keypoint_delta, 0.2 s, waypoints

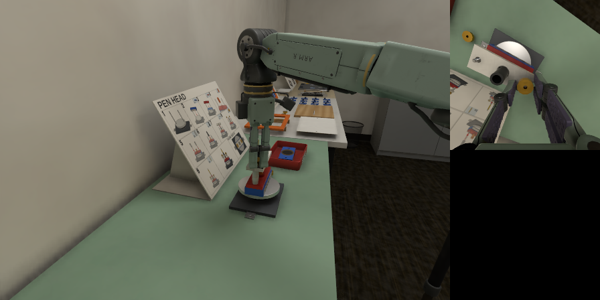R 70 245 547, 0 100 0, 15 0 -99, 31. Camera 1186, -1 38 92, 100 2 0

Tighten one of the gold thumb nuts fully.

R499500499461500473538501530
